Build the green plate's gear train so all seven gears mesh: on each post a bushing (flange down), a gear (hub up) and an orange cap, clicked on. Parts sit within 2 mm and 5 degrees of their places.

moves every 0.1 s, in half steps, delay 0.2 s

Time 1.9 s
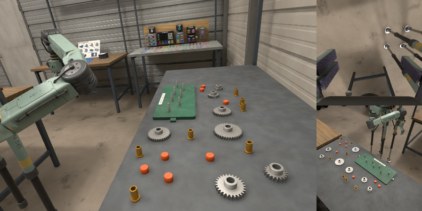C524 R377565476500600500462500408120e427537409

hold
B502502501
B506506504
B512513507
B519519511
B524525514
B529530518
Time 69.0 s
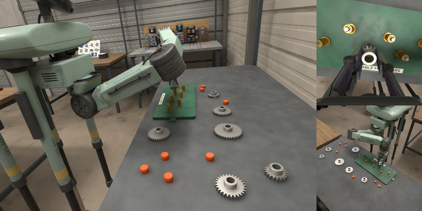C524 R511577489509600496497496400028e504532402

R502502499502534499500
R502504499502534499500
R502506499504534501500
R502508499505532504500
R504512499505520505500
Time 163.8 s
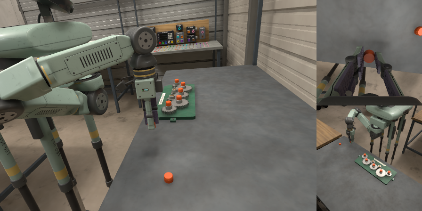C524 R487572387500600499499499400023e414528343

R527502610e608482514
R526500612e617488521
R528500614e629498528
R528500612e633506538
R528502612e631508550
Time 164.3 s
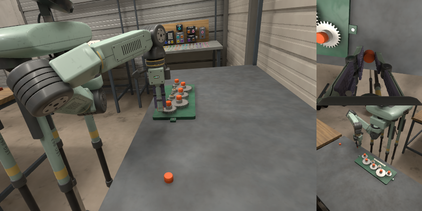C524 R495572417500600499499499400023e445525347

R528502612e628510563
R526500612e621516572
R526500612e610512581
R527504610e592502586
R526506599e580512583
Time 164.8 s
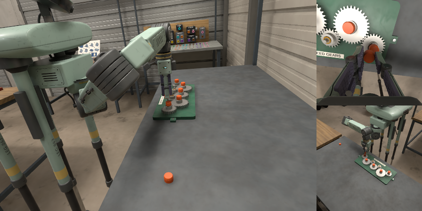C524 R502572447499600499499499400023e479527365

R517516571e560524559
R509528540
R504520514
hold
hold
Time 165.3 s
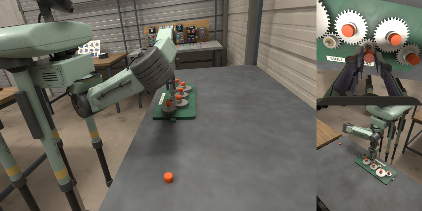C524 R507576466500600500499500400023e493530379

hold
hold
R501502498
R502504499
R502508501
R500510500
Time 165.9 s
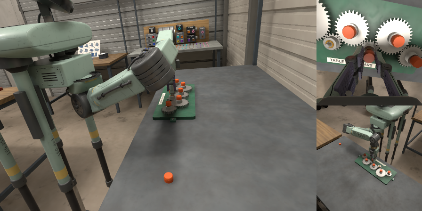C524 R507577466500600500499500400023e492531379

R498512499
R500516500
R500518500
R500522500
R502524501
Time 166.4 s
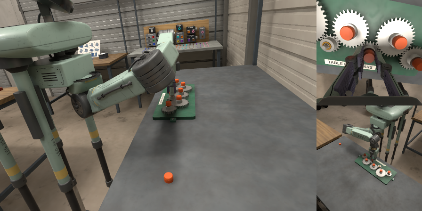C524 R507579466500600500499500400023e493532378

hold
R502508501
R500496500
R500494500
hold
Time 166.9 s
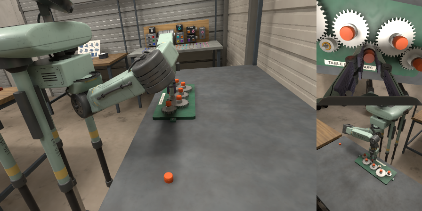C524 R507580466500600500499500400023e493532378

hold
R500494500500500500510
hold
hold
hold
R501492496500500500509
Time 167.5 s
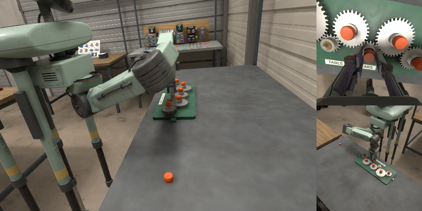C524 R507579466500600500499500400033e493532378

R499478487
R496472463
R494478427
R493486402500502500500
R490494389500504500500
